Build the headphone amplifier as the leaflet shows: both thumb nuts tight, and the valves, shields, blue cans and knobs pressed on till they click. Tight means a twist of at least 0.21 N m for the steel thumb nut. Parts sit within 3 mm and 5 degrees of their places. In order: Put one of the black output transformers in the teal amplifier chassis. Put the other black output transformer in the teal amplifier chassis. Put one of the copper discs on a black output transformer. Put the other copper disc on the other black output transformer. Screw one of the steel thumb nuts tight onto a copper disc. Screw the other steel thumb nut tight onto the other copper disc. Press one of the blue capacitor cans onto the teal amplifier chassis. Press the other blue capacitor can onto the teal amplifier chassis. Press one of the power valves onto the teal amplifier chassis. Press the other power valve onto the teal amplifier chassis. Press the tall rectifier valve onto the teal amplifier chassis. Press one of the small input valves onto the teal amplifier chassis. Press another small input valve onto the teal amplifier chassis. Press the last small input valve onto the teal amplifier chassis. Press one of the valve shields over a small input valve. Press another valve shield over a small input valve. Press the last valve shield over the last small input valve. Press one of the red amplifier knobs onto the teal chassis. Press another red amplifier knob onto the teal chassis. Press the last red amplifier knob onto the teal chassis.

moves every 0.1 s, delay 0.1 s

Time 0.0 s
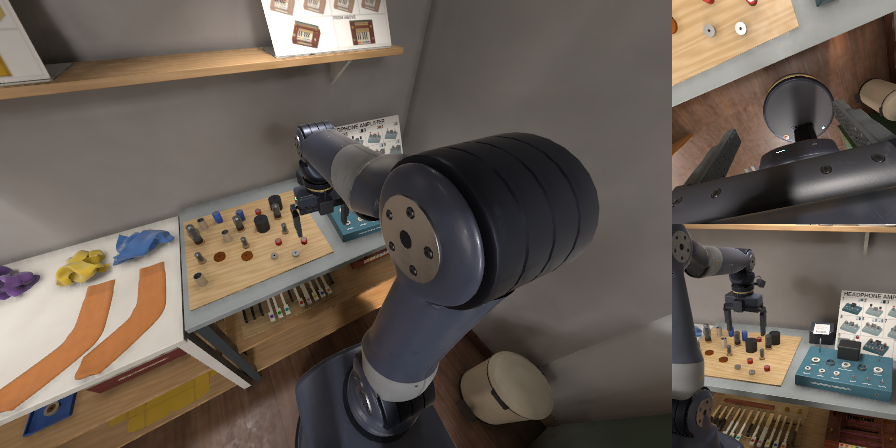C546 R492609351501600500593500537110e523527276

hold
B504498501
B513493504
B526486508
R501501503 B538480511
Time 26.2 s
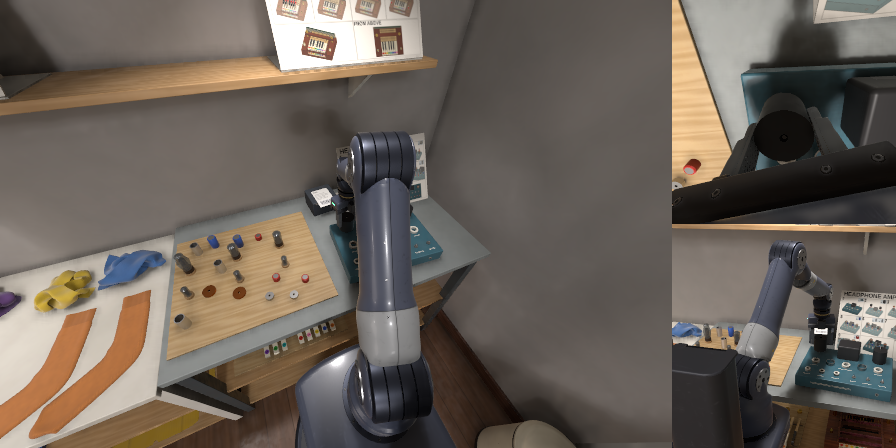C546 R511656400500600499585500553055e518550331

R500506499
R501504499
hold
hold
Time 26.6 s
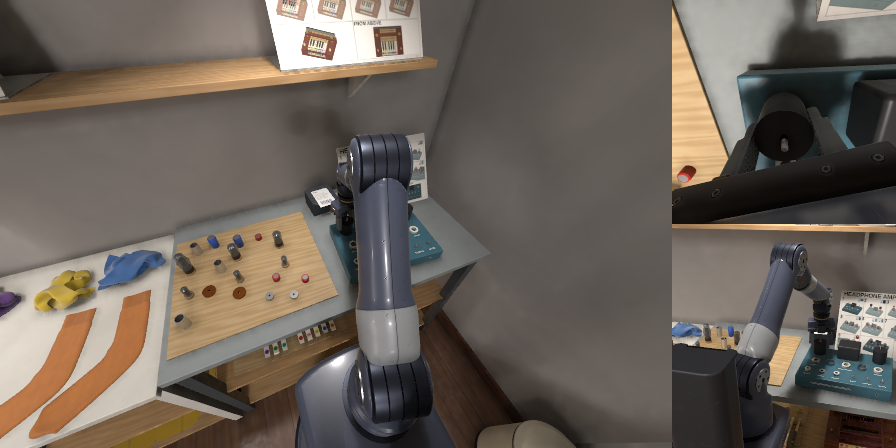C546 R511659400500600500585500553055e518551332

R500498499
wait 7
R500499499500500500512
hold
hold
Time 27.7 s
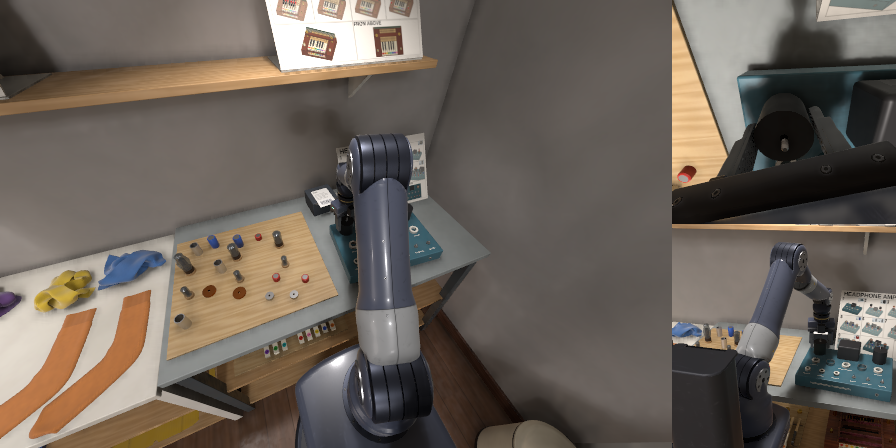C546 R511659400500600500585500553067e518551332

hold
R501498499
R501490499
R501479498
R498467495
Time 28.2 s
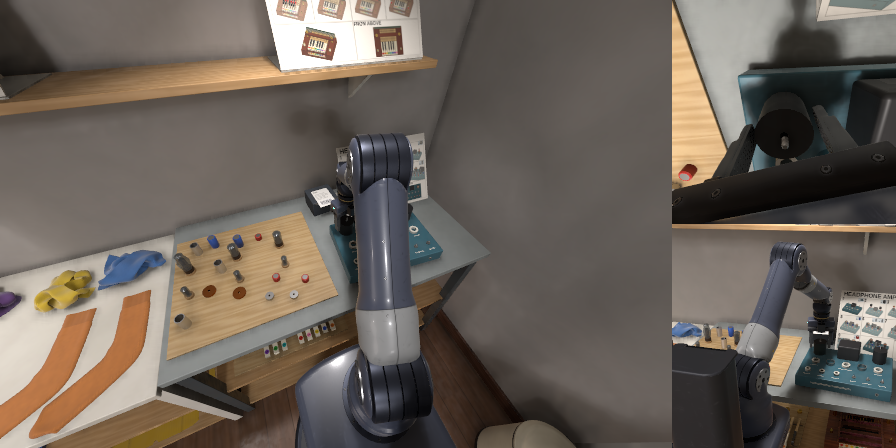C546 R511656400500600500585500553067e518549330

R493460490500499500493
R482468477500496500500
R472484465500494500500
R466498460500494500500
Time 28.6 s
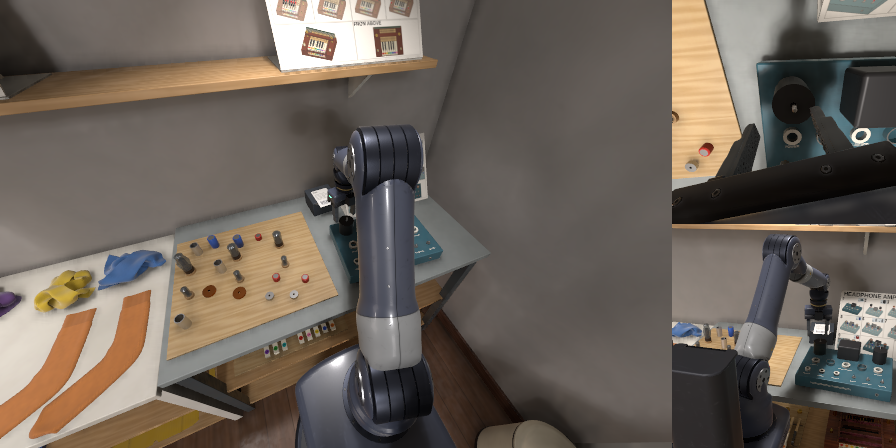C546 R505643393500600500583500556060e516541319

R464507460500494500500
R462511463500493500500
R459512465499493501500
R457512468499493501500
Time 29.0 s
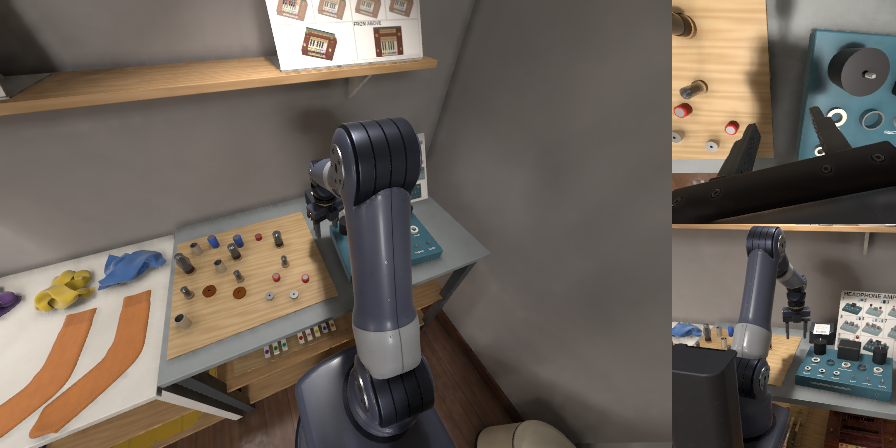C546 R489646377501600500577499564060e510537311

R456512470500493500500
R454512472500493500500
R453512473500493501500
R453511474499493501500
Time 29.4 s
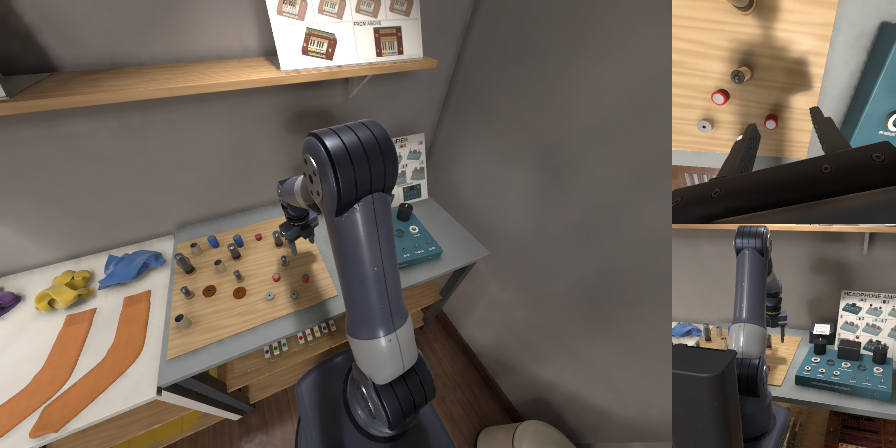C546 R469651364501600500570499572060e501538308

R453511475499493501500
R453511476500493501500
R452511476500493501500
R452512476500493501500
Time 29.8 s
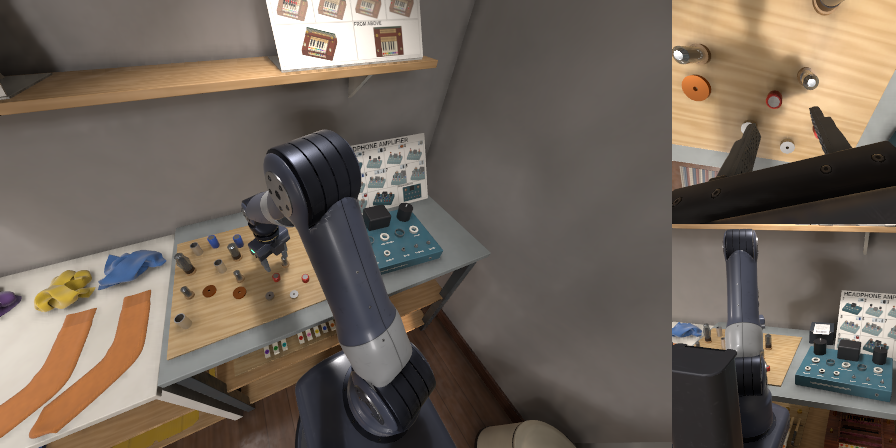C546 R448656353501600500561500579060e489542307

R453512476500493501500
R456511477500493500500
R460512479499494500500
R473515486499496501500
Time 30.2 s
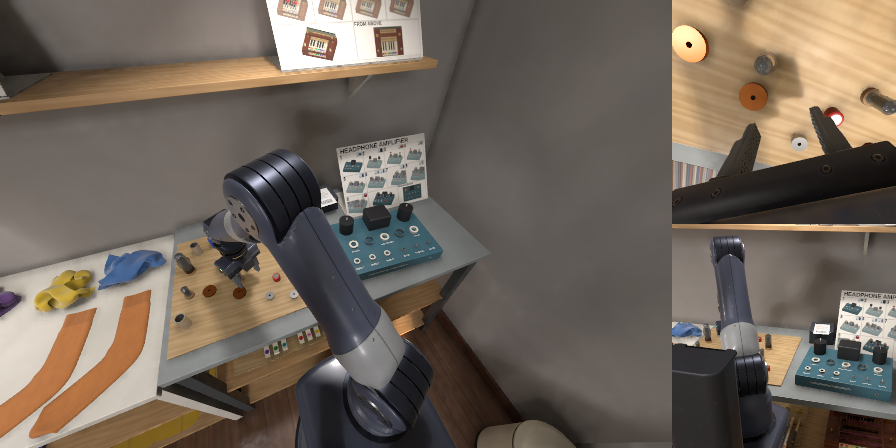C546 R428662343501600500553499585060e477549305

R487514493500498501500
R496508497
hold
hold
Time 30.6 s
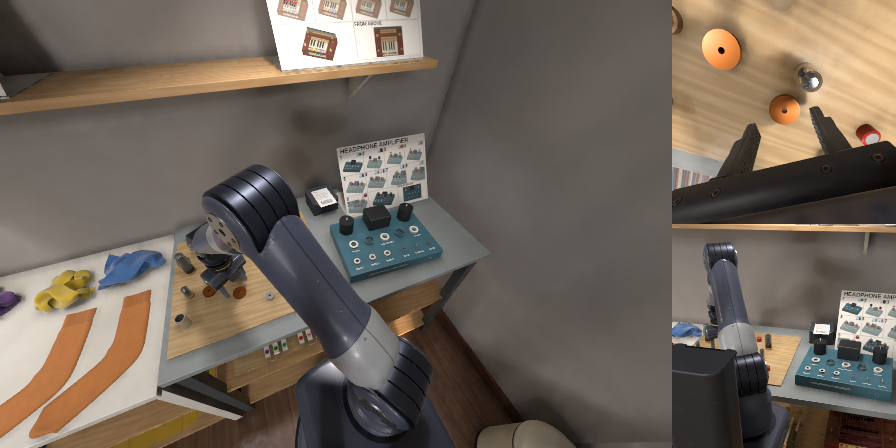C546 R422667340501600500550500586060e473551305

hold
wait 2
R502499501
hold
hold
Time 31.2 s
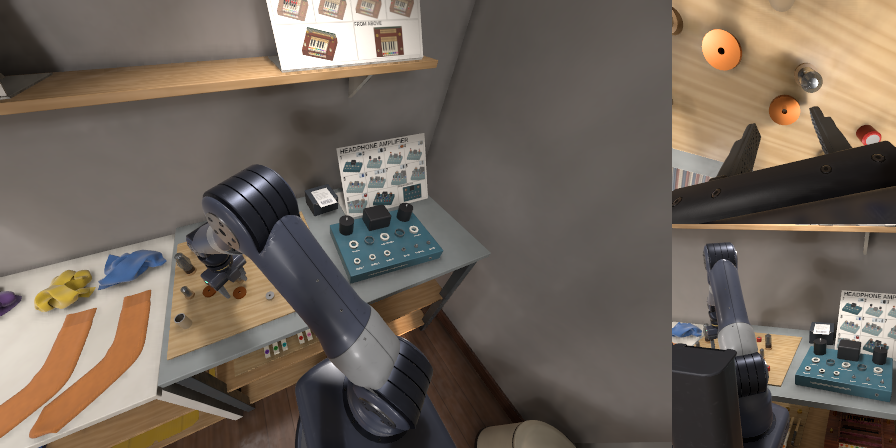C546 R422667341501600500550500586060e473551305

R501501500
R501508500
R502515500
R502517500
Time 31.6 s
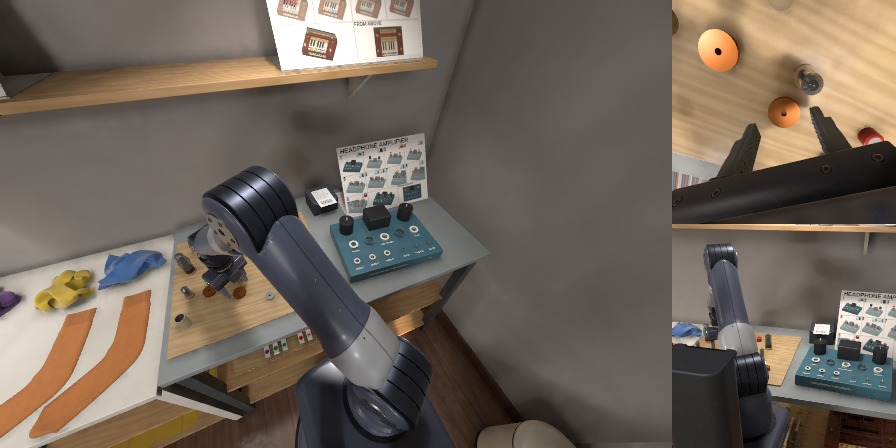C546 R422671341501600500550500586060e472553307

R501516500
R501511499
R501506499
hold
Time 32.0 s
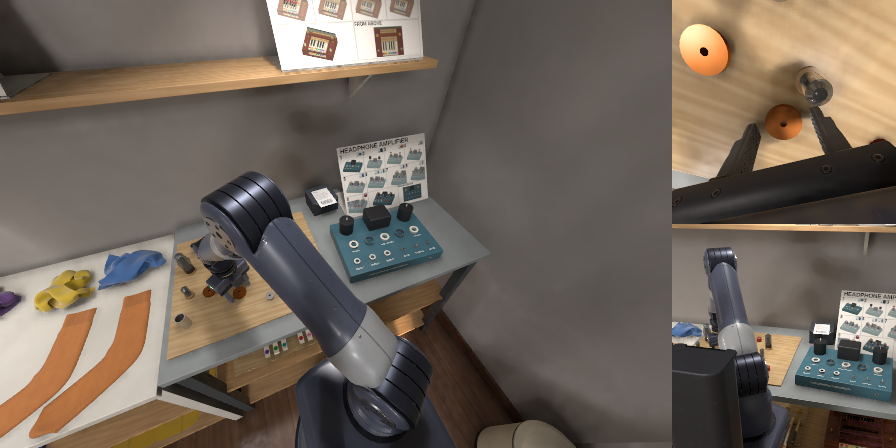C546 R422676341501600500550500586060e470555308

hold
R502499500500500500474
hold
hold
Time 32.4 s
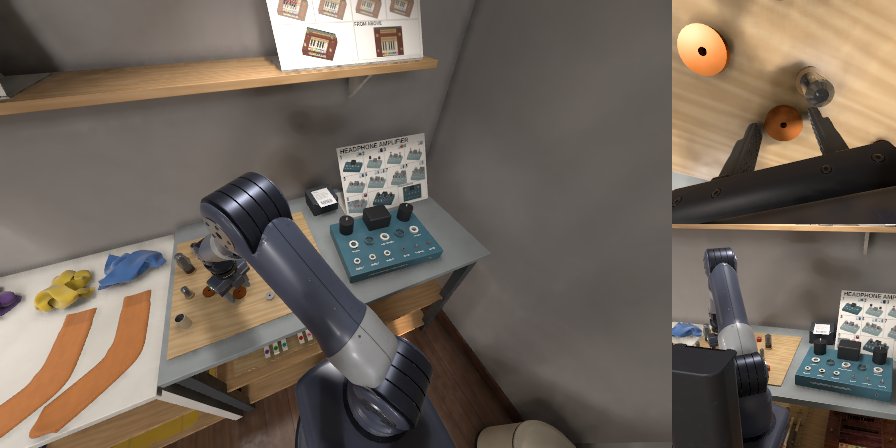C546 R422676341501600500550500586048e470556308

hold
hold
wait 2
R501499500500500501490
hold
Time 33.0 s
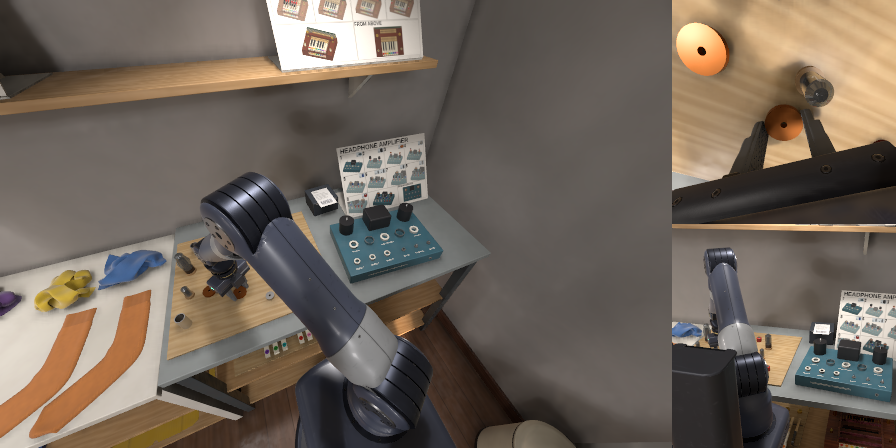C546 R422676341500600500550500586041e470556308

hold
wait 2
R501489500
R504479501
R518474505
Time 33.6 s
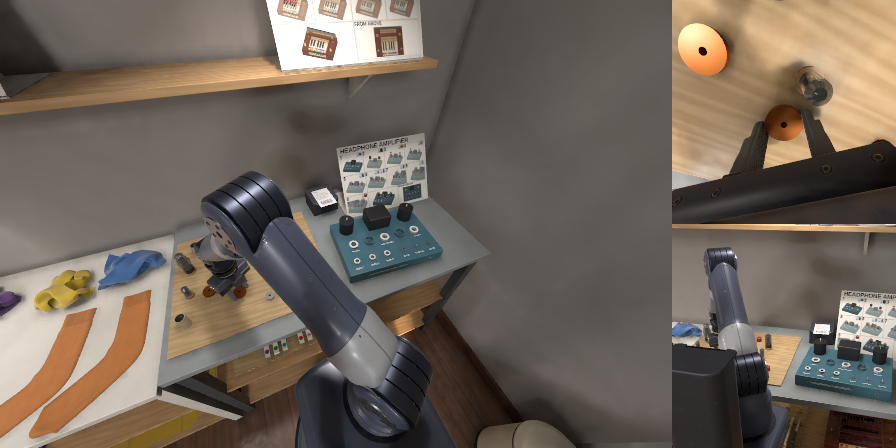C546 R422673341500600500550500586041e472553307

R533474509
R544479513
R549486515
R551489517
